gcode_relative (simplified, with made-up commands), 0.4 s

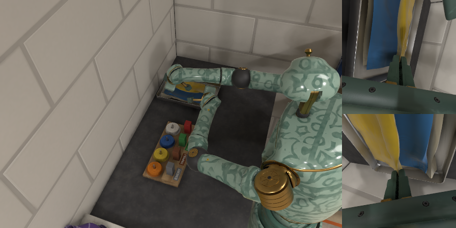R 768 -194 861, 47 -36 -81, -13 88 -46, 2. L 569 -222 861, 45 -69 -57, 9 -60 80, 3. Base. Camera 99 747 1987, 38 -52 -77, -85 -53 -5

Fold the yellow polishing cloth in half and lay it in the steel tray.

T1 G91 G1 X-3.2 Y18.1 Z-18.6 A-4.3 B-0.4 C0.0 S0.2
T2 G91 G1 X-2.6 Y17.0 Z-17.6 A0.0 B0.0 C0.0 S5.2
